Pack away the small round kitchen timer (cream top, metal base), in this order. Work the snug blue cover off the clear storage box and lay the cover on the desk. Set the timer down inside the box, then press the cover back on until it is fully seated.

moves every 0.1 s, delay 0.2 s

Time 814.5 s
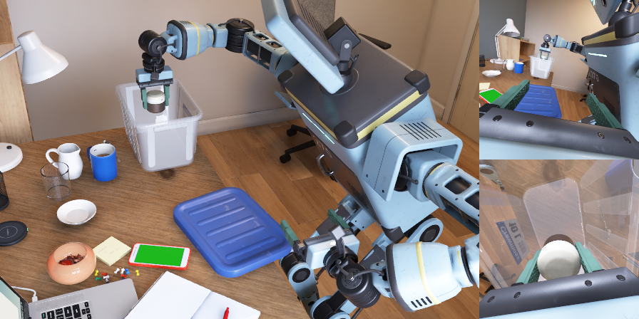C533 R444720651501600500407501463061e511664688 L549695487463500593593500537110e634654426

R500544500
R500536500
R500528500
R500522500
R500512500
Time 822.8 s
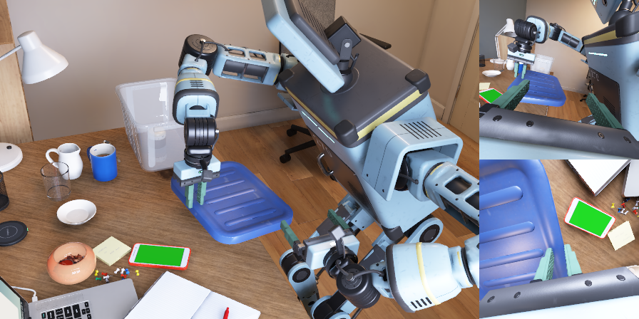C533 R482718533494600496415492448022e482647612 L549695487463500593593500537110e633654426

R480462534
R480462534500502500500
R480463534500502501500
R480467536499502502500e509489535
R479470539499502502500e510491536
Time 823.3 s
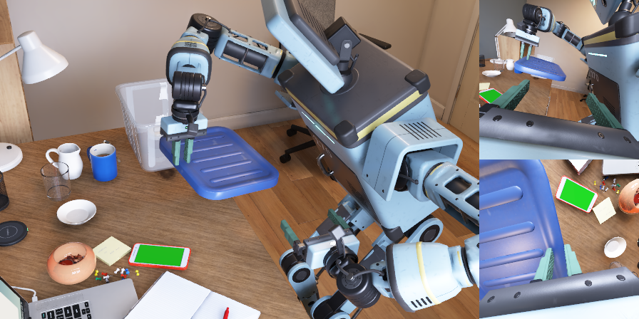C533 R471697552492600495414490451022e484640631 L549695487463500593593500537110e633654426

R479474543499502503500e511496539
R478479545498502504500e512500540
R478485547498502504500
R479488548498503504500
R479490548498503505500e513516538
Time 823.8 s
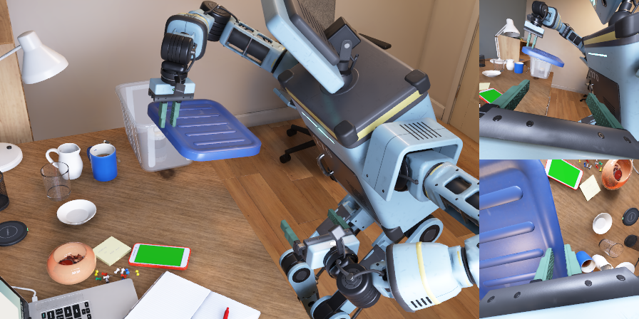C533 R460684575485598492413482454022e491639653 L549695487463500593593500537110e633654426

R478490548498503505500e514518536
R478490549498502505500
R478489549498502505500
R479489548498503505500
R479490548497503505500
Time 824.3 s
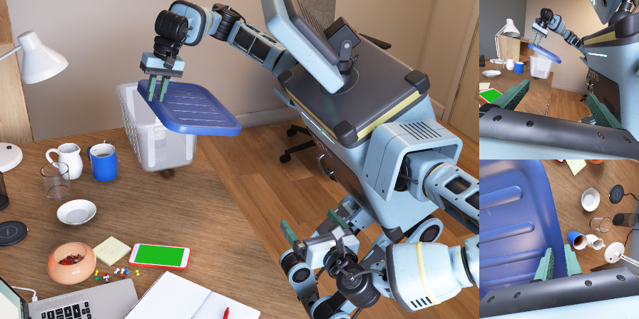C533 R448679601474596488414472458022e499647673 L549695487463500593593500537110e633654426

R478490548497503505500
R478490549498503505500
R479490548498502505500
R480490546498502505500
R483492538498502504500
